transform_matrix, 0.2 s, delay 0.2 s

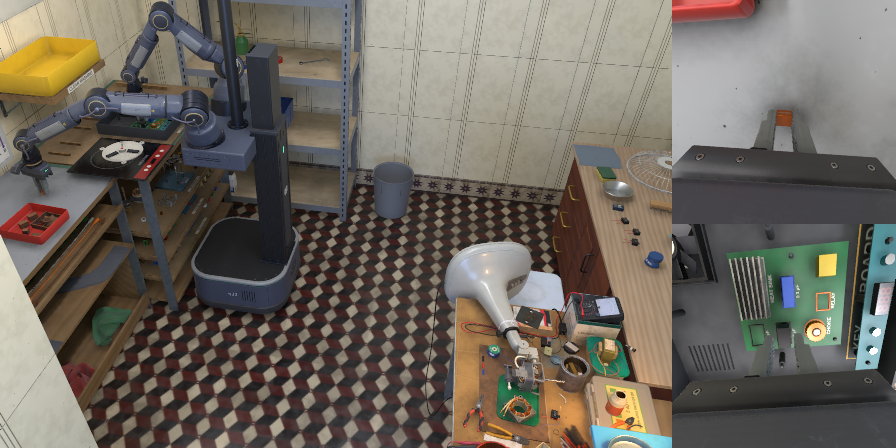R 471 -102 70, 0 -9 -100, -100 -2 0, 25. L 633 450 20, 0 0 -100, 98 -21 0, 19. Base. Camera -838 2051 1316, 14 -77 -62, -98 -19 1
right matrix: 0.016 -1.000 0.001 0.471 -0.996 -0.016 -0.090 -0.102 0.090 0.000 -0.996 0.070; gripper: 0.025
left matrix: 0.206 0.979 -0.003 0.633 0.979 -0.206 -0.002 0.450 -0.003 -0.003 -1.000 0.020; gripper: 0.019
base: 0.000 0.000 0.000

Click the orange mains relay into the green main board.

right matrix: 0.173 -0.985 0.000 0.472 -0.982 -0.172 -0.076 -0.121 0.075 0.014 -0.997 0.075
left matrix: 0.316 0.949 -0.004 0.607 0.949 -0.316 -0.004 0.399 -0.005 -0.002 -1.000 0.055; gripper: 0.000
